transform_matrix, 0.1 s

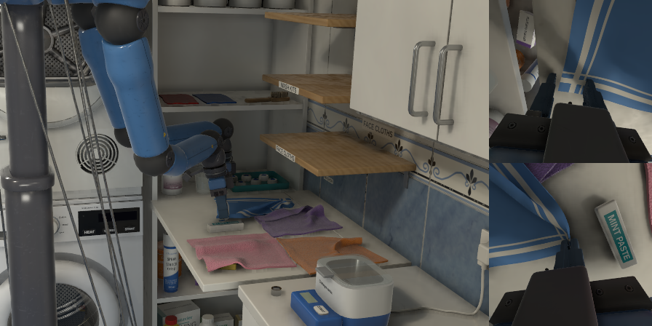R 439 104 27, 20 -6 -98, -31 -95 -1, 2. L 499 311 16, 0 0 -100, -14 -99 0, 44. Base. Camera -193 -1688 677, 35 90 -25, 94 -35 3
right matrix: 0.930 -0.309 0.200 0.439 -0.304 -0.951 -0.058 0.104 0.208 -0.006 -0.978 0.027; gripper: 0.002
left matrix: 0.990 -0.140 0.001 0.499 -0.140 -0.990 -0.002 0.311 0.002 0.002 -1.000 0.016; gripper: 0.044
base: 0.000 0.000 0.000

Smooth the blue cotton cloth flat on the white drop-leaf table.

right matrix: 0.929 -0.310 0.200 0.439 -0.305 -0.951 -0.059 0.104 0.208 -0.006 -0.978 0.027; gripper: 0.000
left matrix: 0.990 -0.140 0.001 0.499 -0.140 -0.990 -0.002 0.311 0.001 0.002 -1.000 0.014
